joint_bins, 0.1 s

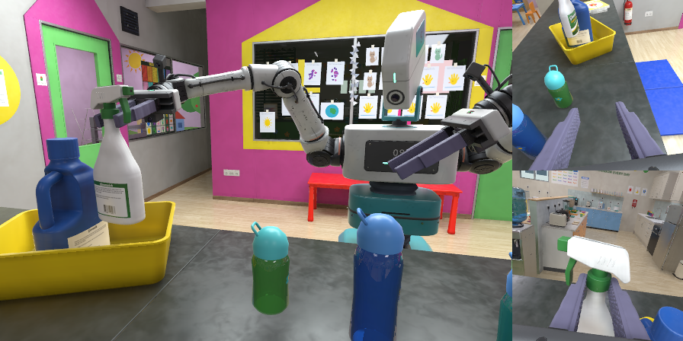R joints 143 15 119 69 105 62 -93, 628 -606 330, 97 -1 -25, -1 -100 0, 32. L joints 132 26 -120 85 -8 48 -57, 498 -62 236, 6 -82 -57, -100 -7 0, 55. Torso joints 375. Camera 1149 -171 358, -94 -26 -21, -26 96 -1

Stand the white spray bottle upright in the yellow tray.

126 129 130 131 131 128 123 44 128 128 128 128 128 128 128 110 128
